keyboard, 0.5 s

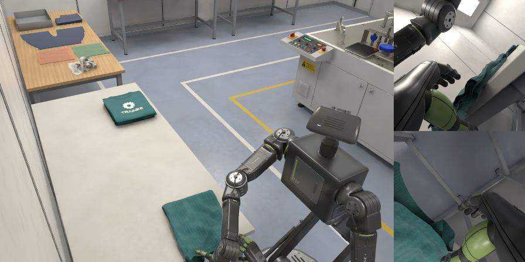R 43 1262 827, -67 51 54, 24 84 -48, 88, tips 15 -5 124, 21 98 125, 3 98 125, -13 99 122, -28 99 105. L 204 1259 906, -67 50 55, 24 85 -47, 88, tips 15 5 124, 21 -98 125, 4 -98 126, -12 -98 122, -27 -95 107. Base. Camera 1274, 1 58 81, 100 -2 0

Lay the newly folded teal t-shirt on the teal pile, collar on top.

R> a22 w24 x1 L> a26 w23
